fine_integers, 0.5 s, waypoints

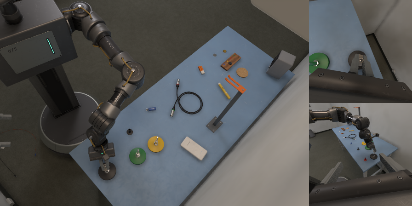R 408 -209 372, 31 85 -43, 95 -27 15, 110. L 656 41 113, 49 -18 -85, -35 -94 0, 11. Camera 936 26 1252, -35 31 -89, 54 84 8
40805,-20888,37221,-17519,-14537,-12429,11000,65569,4053,11255,28849,-5213,8214,1141

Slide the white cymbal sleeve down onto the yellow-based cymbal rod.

40769,-20861,37250,-17525,-14533,-12437,11000,65273,8608,17372,28797,-5343,8252,660
